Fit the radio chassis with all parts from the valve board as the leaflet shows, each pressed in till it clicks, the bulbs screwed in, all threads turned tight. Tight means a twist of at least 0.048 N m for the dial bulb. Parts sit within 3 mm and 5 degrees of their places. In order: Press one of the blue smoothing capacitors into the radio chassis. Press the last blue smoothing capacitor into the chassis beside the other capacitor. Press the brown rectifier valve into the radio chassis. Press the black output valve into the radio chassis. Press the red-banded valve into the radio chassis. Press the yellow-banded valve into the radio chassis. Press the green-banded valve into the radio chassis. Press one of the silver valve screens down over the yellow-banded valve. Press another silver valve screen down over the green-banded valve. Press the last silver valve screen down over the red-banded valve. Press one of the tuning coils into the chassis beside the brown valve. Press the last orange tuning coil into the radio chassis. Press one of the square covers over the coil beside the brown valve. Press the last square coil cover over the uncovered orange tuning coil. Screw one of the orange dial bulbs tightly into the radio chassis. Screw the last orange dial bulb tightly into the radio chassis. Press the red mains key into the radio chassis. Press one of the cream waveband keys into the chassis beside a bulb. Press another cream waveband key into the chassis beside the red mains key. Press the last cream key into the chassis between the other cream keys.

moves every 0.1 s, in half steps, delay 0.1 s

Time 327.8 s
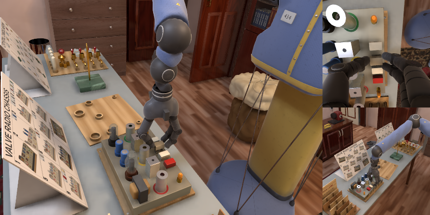C534 R507641407502600501594498534029t500473677i515523678m485526678e501506504

R503506498
R502504499
hold
hold
hold
R503504501498502501500t500516495i500489497m500486496
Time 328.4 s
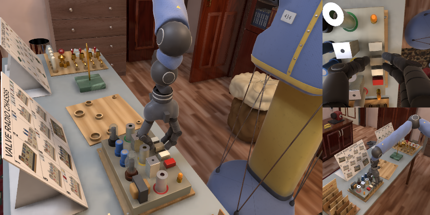C534 R507642407501600501594499534029t500473677i515523678m485526678e501506504

R504508502t500526489i500481493m500478492
R504512502498502501500t500531486i500476491m500473490
R504512500t500526489i500480493m500478492
R504514500t500522491i500482494m500479493e500510493
R504516500t500525489i500480492m500477492
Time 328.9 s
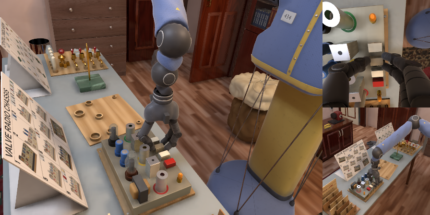C534 R508644408501600499595500533026t500475676i515523678m485525678e500508504

R503516501t500529488i500478492m500475491
R503514501t500530486i500477491m500474490
R503506501
R503500501
R503494501
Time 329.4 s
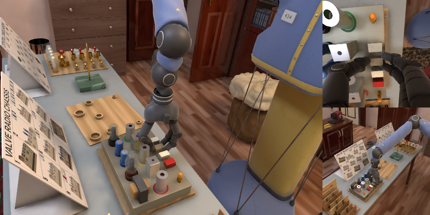C534 R507644408501600499595499533026t500475676i515522677m485525678e500508504

R503488501
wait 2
Rt500523491i500482494m500480493
Rt500508497i500494498m500493498
Rt500499500i500501500m500501500
Rt500498500i500502500m500502500
